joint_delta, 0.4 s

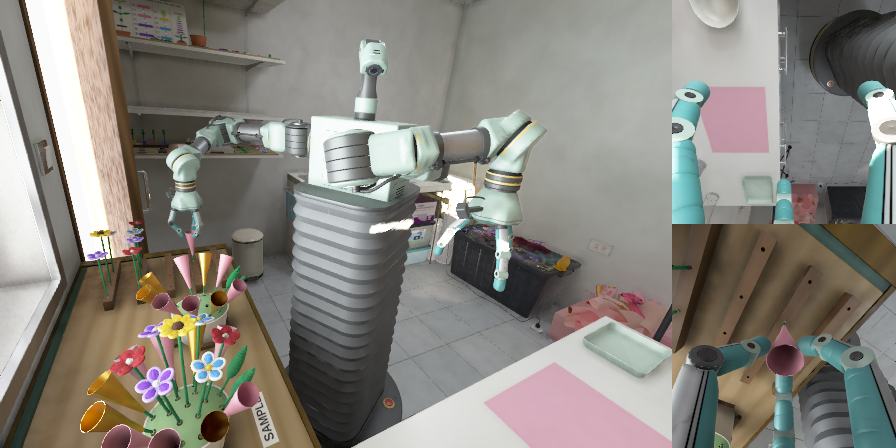R joints 86 94 -105 121 -126 87 32, 292 -483 148, 0 0 -100, -88 48 0, 31, tips 0 -23 146, 20 12 146, -20 12 146. L joints 93 -11 72 139 31 124 97, 254 400 325, 0 0 -100, 0 -100 0, 142, tips 0 82 147, 71 -41 147, -71 -41 147. Torso joints 453. Base. Camera 885 423 591, -81 -46 -36, -52 85 8

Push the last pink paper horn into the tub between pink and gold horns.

R525515556512510587451485t500502499i497498498m503498498 B500500500
